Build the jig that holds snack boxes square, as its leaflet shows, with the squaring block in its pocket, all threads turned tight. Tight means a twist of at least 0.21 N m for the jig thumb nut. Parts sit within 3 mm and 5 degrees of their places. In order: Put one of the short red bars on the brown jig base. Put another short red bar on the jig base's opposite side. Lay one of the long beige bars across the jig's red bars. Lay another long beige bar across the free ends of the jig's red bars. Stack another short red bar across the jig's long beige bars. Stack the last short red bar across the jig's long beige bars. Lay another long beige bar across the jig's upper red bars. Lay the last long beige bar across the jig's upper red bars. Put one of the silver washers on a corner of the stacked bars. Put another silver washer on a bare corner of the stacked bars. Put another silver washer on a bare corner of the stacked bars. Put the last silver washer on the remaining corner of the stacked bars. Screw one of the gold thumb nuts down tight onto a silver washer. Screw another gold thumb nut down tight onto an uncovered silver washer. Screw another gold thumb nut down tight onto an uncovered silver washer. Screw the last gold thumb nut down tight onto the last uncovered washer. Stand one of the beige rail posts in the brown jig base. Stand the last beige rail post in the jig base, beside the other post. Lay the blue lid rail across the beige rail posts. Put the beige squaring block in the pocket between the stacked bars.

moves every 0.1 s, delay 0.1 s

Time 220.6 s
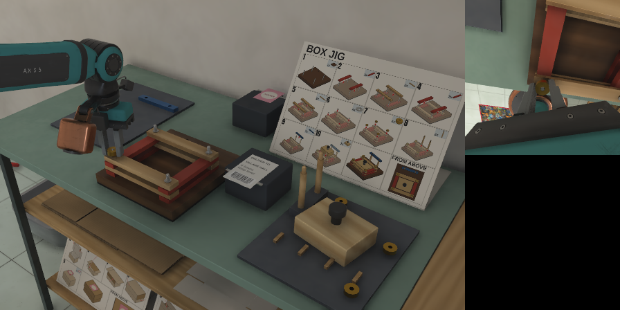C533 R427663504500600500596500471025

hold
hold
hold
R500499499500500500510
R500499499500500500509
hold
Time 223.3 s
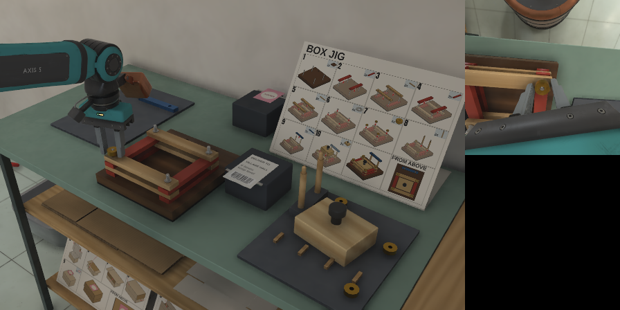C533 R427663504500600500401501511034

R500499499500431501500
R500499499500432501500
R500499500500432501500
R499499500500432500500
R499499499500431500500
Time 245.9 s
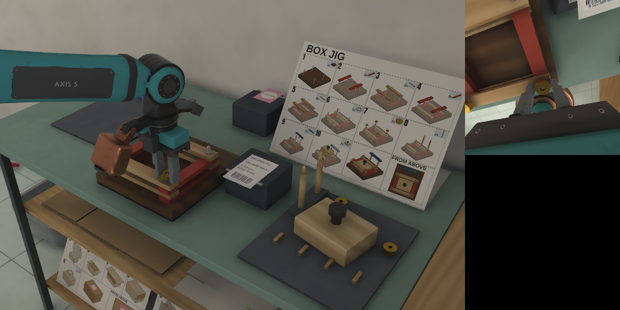C533 R462662478500600500578500438034

R499500499500458500500
R499500500500445500500
R499499500500437500500
R499499500500434500500
R499498499500433500500
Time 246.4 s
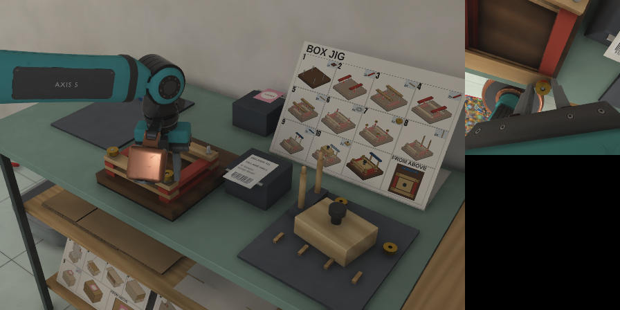C533 R462663478500600500599500513034

R499499499500433500500
R500499499500433499500
R500499500500433499500
R499499500500433499500
R499499499500433500500
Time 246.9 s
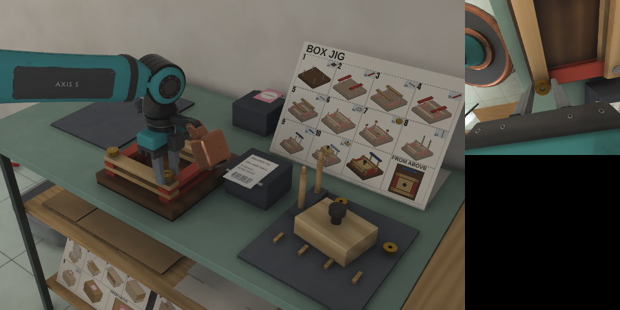C533 R462663478500600499541501591034

R499499499501433500500
R499499499501433500500
R499499499501433500500
R499499499500433500500
R499499499500433500500
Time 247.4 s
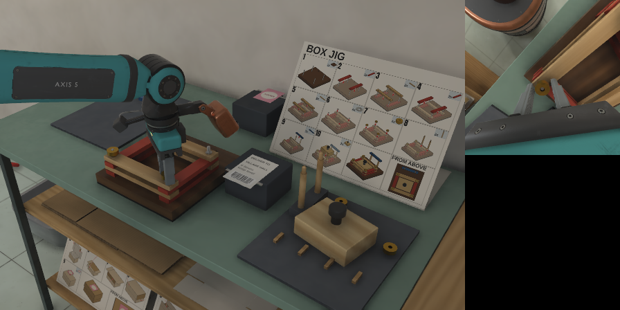C533 R462663478500600500444500583034

R499498500500433500500
R499498500501433500500
R500499499501433500500
R500499499500433500500
R500499499500433500500
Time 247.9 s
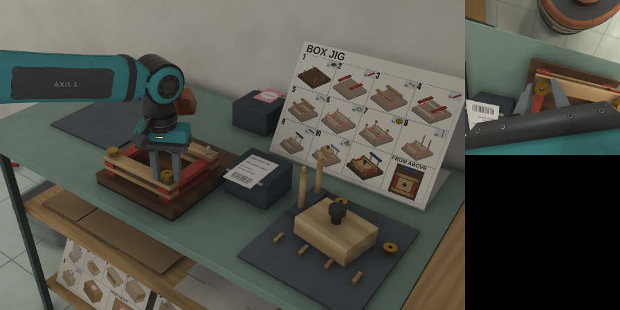C533 R462663478501600500400501495034

R499499500500433501500
R499499500500434501500
R499499500500434500500
R499499499500433500500
R499499499499433500500
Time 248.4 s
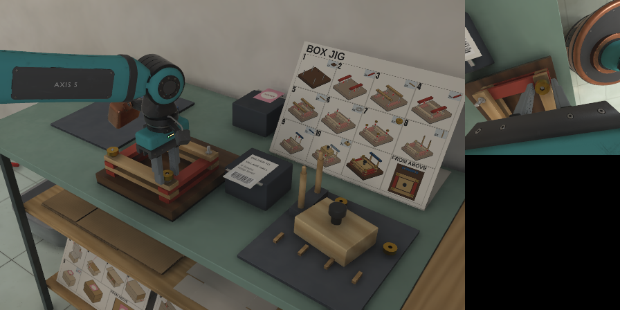C533 R462663478500600501451501413034

R500499499499433500500
R500499500499440500500
R499499500500450500500
R499499500500467500500
hold
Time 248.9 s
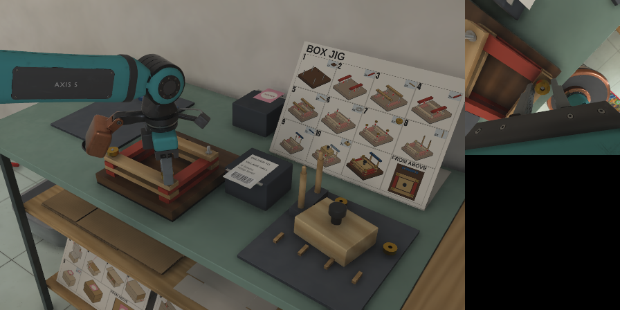C533 R462663478500600500533500405034

R500499499
hold
hold
R499499499500500500466
hold
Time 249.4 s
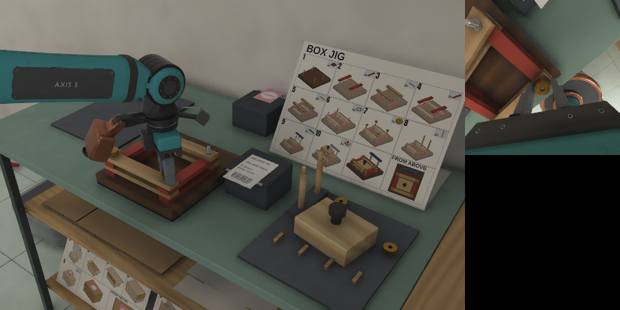C533 R462663478500600500537500407026

hold
hold
R499499500500505500500
R499499500500518500500
R499499500500534500500
R499499499500549500500
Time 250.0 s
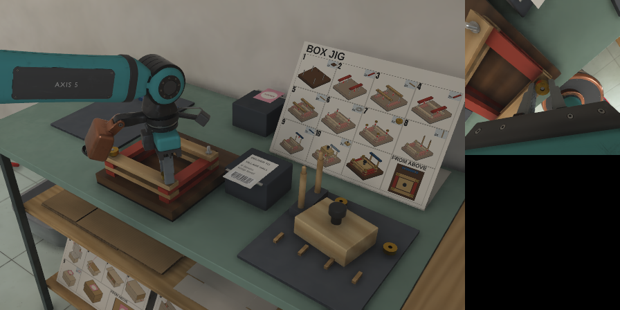C533 R462663478500600500525500403025

R499499499500559500500
R499499499500565500500
R499499500500567500500
R499499500500567500500
R499499500500567500500
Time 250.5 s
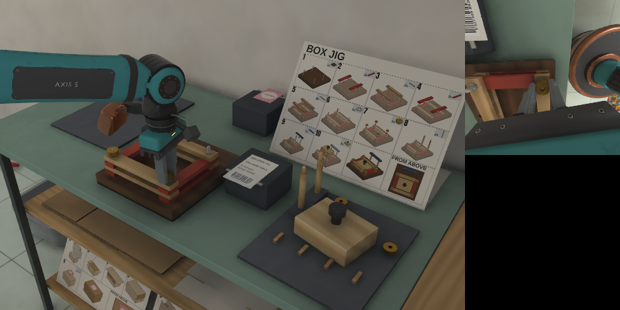C533 R462663478500600500447500415025

R499499500500567500500
R499499500501567500500
R499499500501567499500
R499499500500567499500
R499499500500567499500
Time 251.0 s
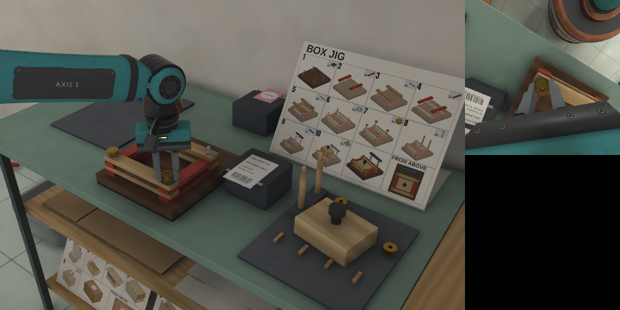C533 R462663478500600500401500511025

R499499500500567499500
R499499500500567499500
R499499500500567499500
R499499500500567499500
R499499500500567499500
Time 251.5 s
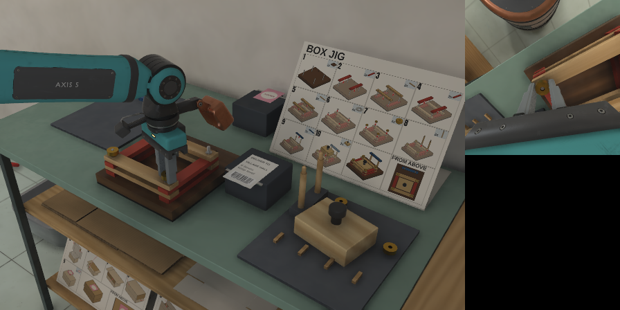C533 R462663478500600500448500586025

R499499499500567500500
R499499499500567500500
R499499499500567500500
R499499500500567500500
R499499500500567500500
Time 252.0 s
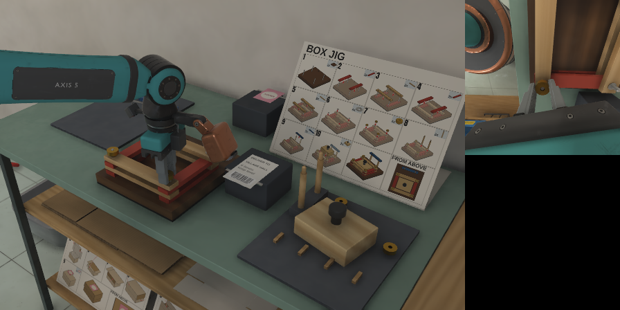C533 R462663478500600500555500584025

R499499500500567500500
R499499500500567500500
R499499500500567500500
R499499499500567500500
R499499499500564500500
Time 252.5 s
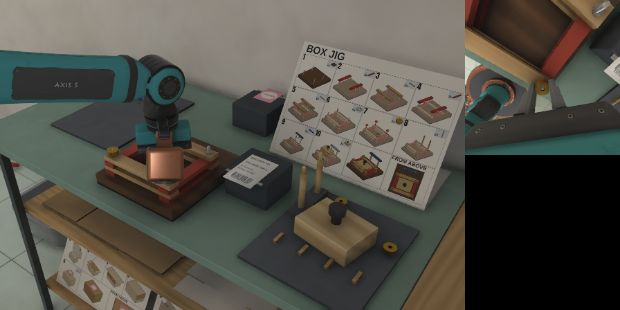C533 R462663478500600500600500497025

R499499499500555500500
R499499499500542500500
R499499500500524500500
R499499500500511500500
hold
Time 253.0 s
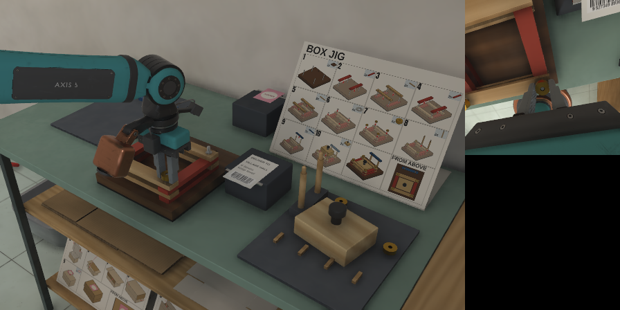C533 R462663478500600500577500436025

hold
hold
R499499499500500500510
R499499499500500500509
R499499499500499500500
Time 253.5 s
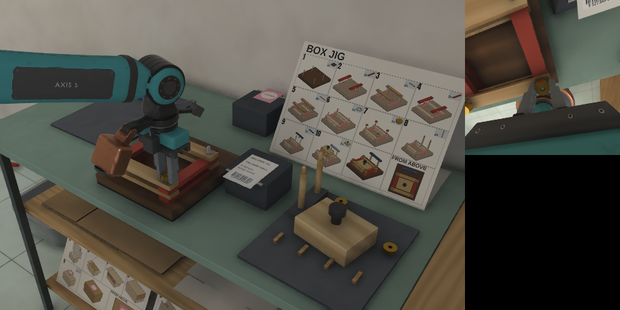C533 R462663478500600500576500435035

R499499500500489500500
R499499500500475500500
R499499500500457500500
R499499499500444500500
R499499499500436500500
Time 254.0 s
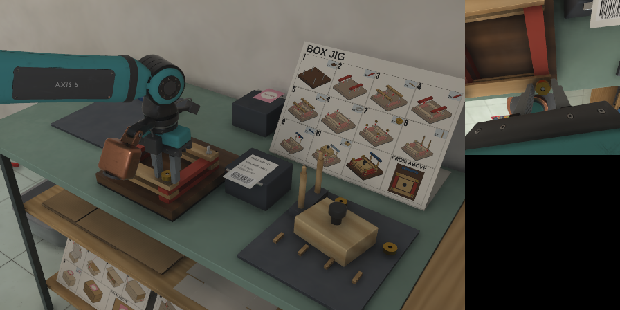C533 R462663478500600500593500464034

R499499499500433500500
R500499499500431500500
R500498499500431499500
R499498500500431499500
R499498500500432499500
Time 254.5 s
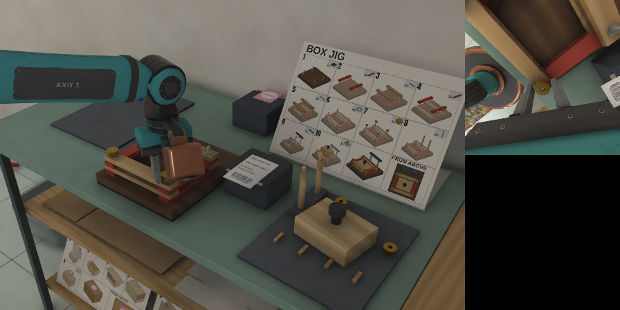C533 R462663478500600500579500561034

R499499499500432500500
R499499499500432500500
R499499499501431500500
R499499499501431500500
R499499499501431500500
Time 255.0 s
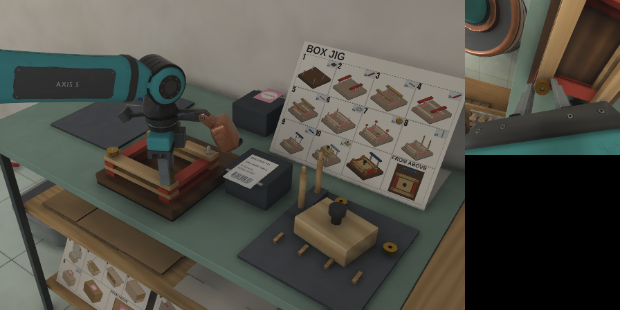C533 R462663478500600500487500599034

R499499500500432500500
R499499500500432500500
R500499499500432500500
R500499499501431500500
R499499499501431500500
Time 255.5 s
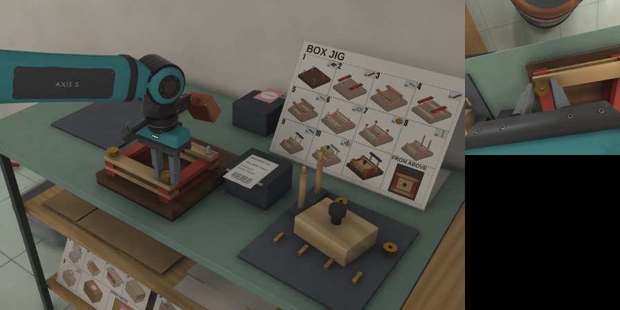C533 R462663478500600499408501539034

R499499499500431500500
R499499500500432500500
R500499500500432501500
R500499500500432501500
R500499499500431500500
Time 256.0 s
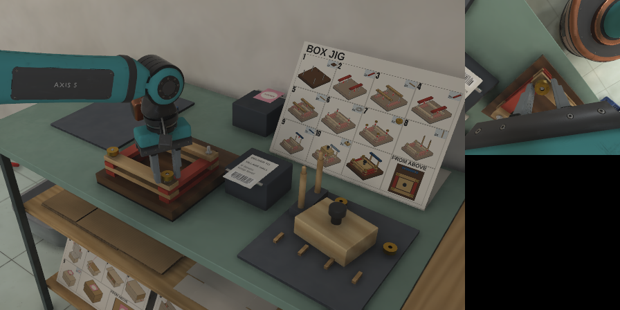C533 R462663478500600500420500440034

R499499499500432500500
R499499499499439500500
R499499500499450500500
R499499500499467500500
hold
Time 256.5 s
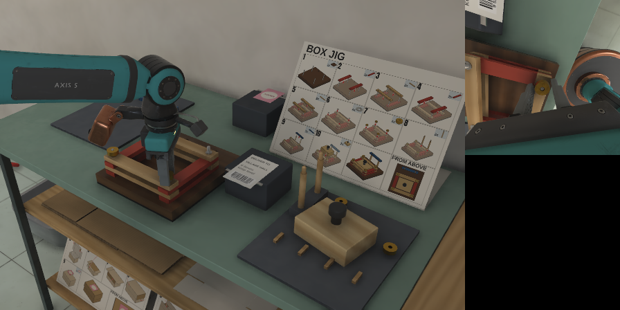C533 R462663478500600500499500400034

hold
R499499499500499500500
hold
R499499499500500500466
hold
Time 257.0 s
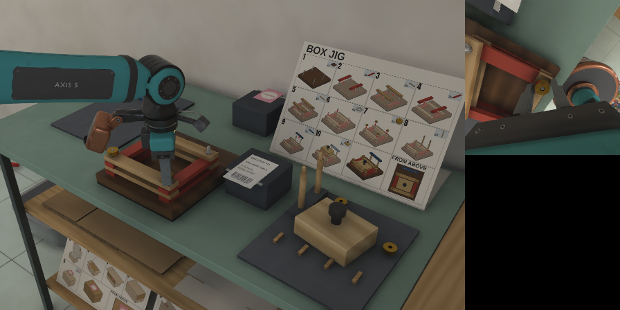C533 R462663478500600500508500400027

hold
hold
R500499500500505500500
R500499500500518500500
R500499500500534500500
R500499500500550500500
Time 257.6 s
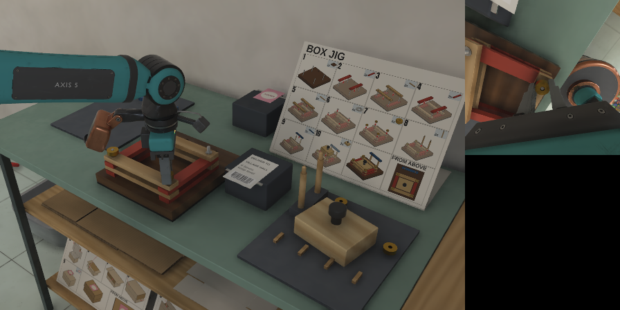C533 R462663478500600500496500400025

R500499499500561500500
R500499499500566500500
R500499499501568500500
R499499499500569499500
R499499499500569499500
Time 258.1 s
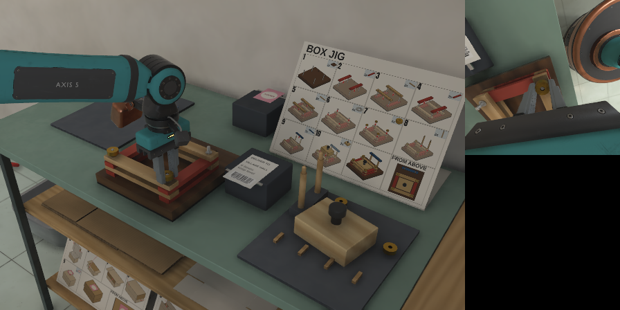C533 R462663478500600500418499443025

R499499499500569499500
R499499499500569499500
R499499499500569499500
R499499499500569499500
R499499499500569499500
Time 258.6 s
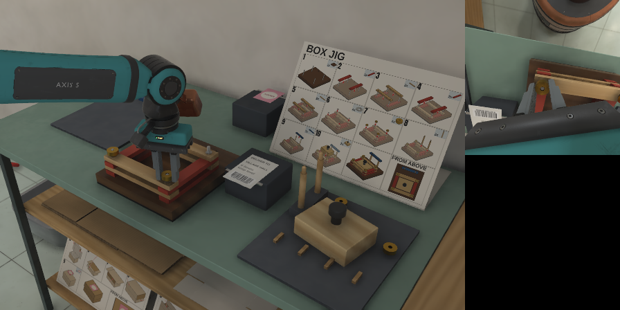C533 R462663478500600500410500543025

R499499499500569499500
R499499499500569499500
R499499499500569500500
R499499499500569500500
R499499499500569500500
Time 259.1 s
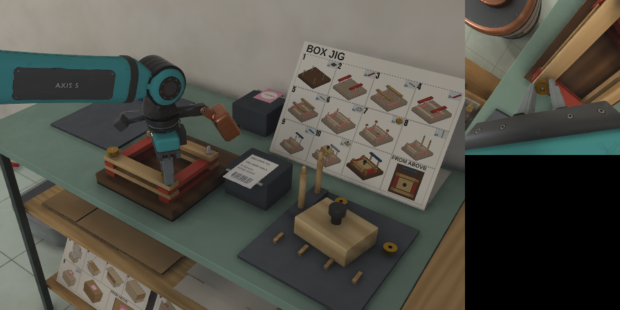C533 R462663478500600500492500600025

R499499500500568500500
R499499500500568500500
R499499500500568500500
R499499500500569500500
R499499500500569500500
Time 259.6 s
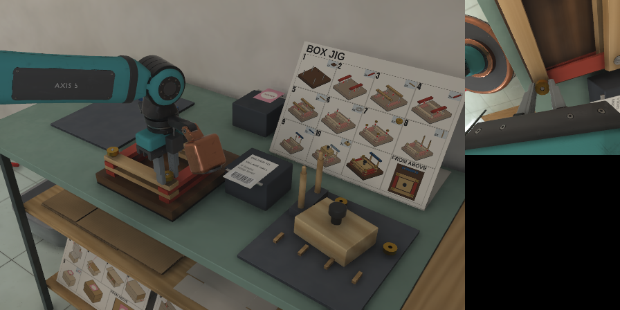C533 R462663478500600500582500558025

R499499500500568500500
R499499500500568500500
R499499500500565500500
R499499500500556500500
R499499500501542500500
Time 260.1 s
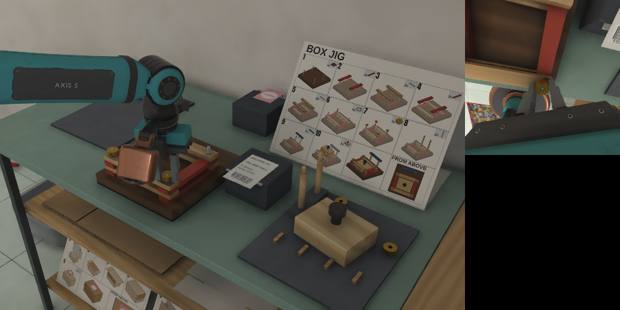C533 R462663478500600500592499460025

R499499500501525500500
hold
hold
hold
hold
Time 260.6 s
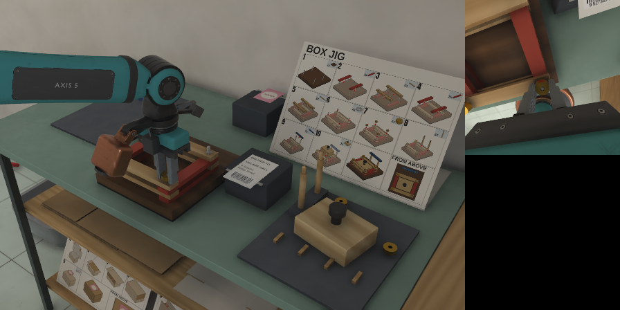C533 R462663478500600500576500435025

R499499500500500500510
R499499500500500500509
hold
hold
R500499499501495500500
R500499499500482500500
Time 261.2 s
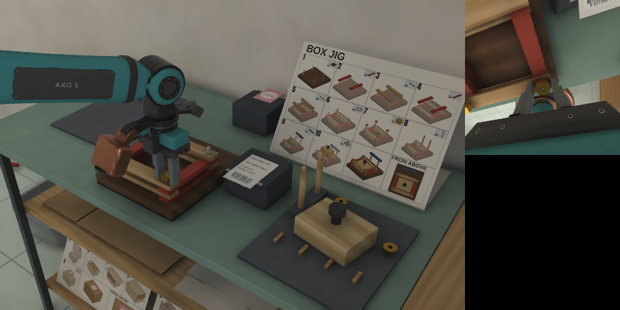C533 R462663478500600500576500435034

R499499499500466500500
R499499500500450500500
R499499500500440500500
R499499500500434500500
R499499499500432500500
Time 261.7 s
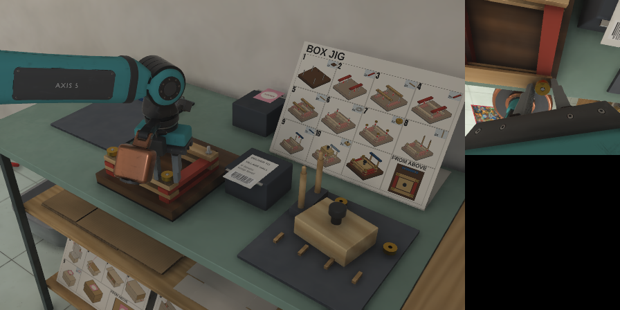C533 R462663478500600500600500493034

R499498499500431500500
R499498499500431499500
R499499499500431499500
R499499499500432499500
R499499500500432500500
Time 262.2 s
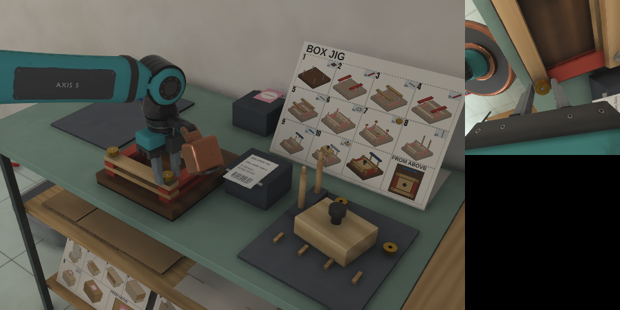C533 R462663478500600500556500583034

R499499500500432500500
R499499499501431500500
R499499499501431500500
R500499499501431500500
R500499500500432500500
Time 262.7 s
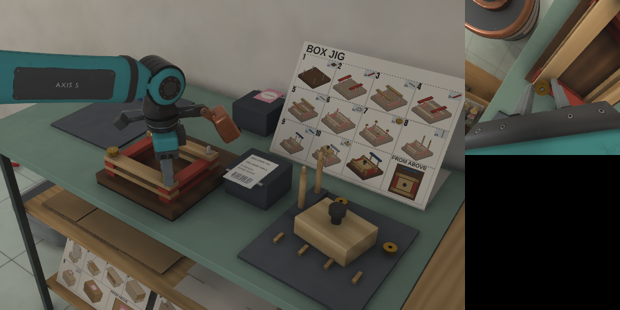C533 R462663478500600500456500590034

R500499499500432500500
R499498499500432500500
R499498499501431500500
R499499499501431500500
R499499500500432501500
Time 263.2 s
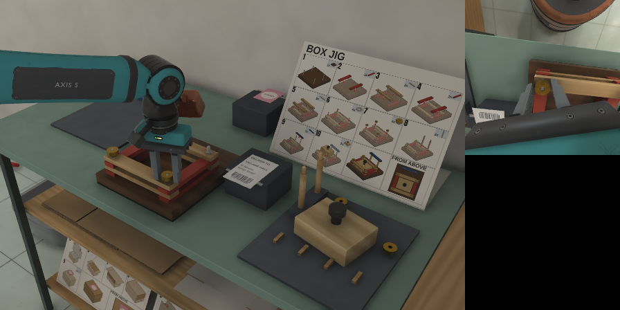C533 R462663478501600500400501508034

R499499500500432501500
R500499500500432500500
R500499499500431500500
R499499499500431500500
R499499500499435500500
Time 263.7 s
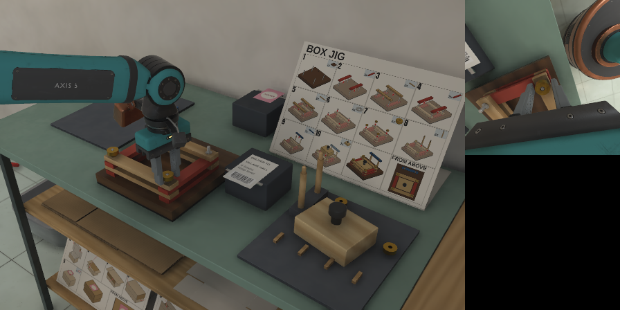C533 R462663478500600500443501418034

R499499500499444500500
R499499499499458500500
R500499499500476500500
R500499499500490500500
hold
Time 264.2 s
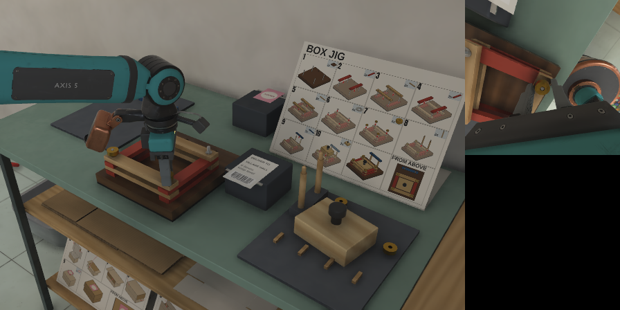C533 R462663478500600500507500400034

hold
R499499500500500500466
hold
hold
hold
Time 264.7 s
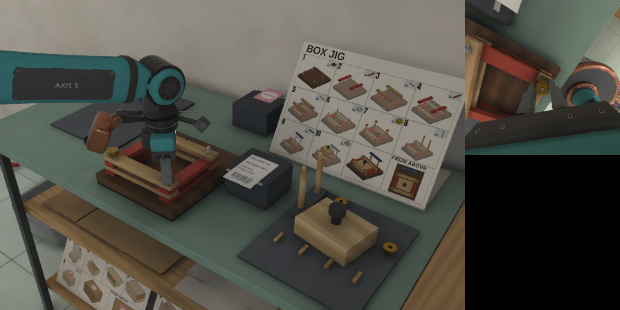C533 R462663478500600500508500400025

R499499499500501500500
R499499499500511500500
R499499499500525500500
R499499499500542500500
R499499500500556500500
R499499500500564500500
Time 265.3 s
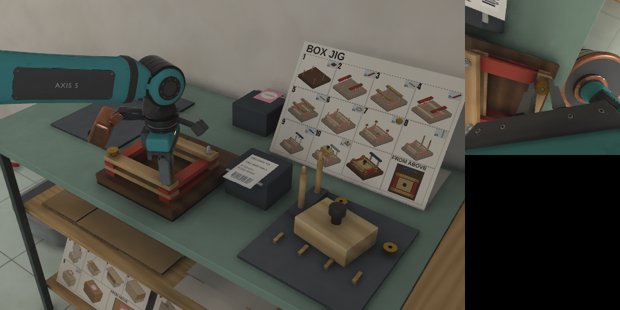C533 R462663478500600500475500403025

R499499500500568500500
R499499500500568500500
R499499500501568500500
R499499500501568500500
R499499500501569500500
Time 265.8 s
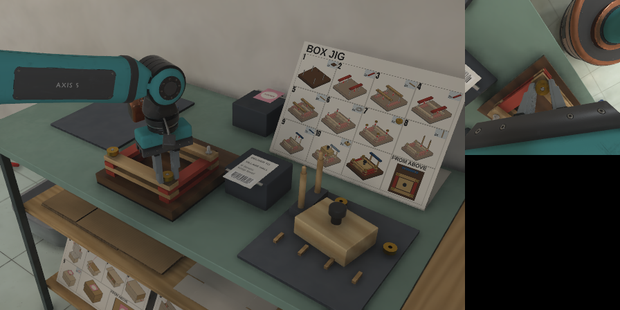C533 R462663478500600499404500471025

R499499500500569499500
R499499500500569499500
R499499500500569499500
R499499500500569499500
R499499500500568499500
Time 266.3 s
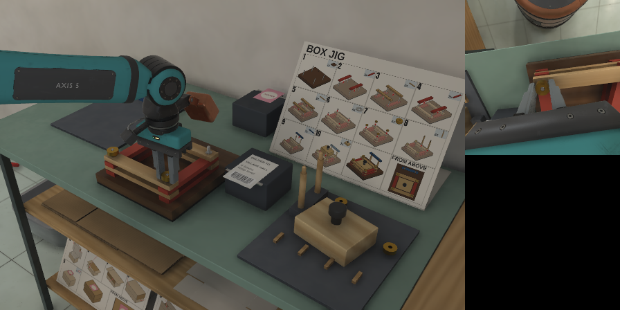C533 R462663478500600500427500569025

R499499500500568499500
R499499500500568499500
R499499500500569499500
R499499499500569500500
R499499499500569500500
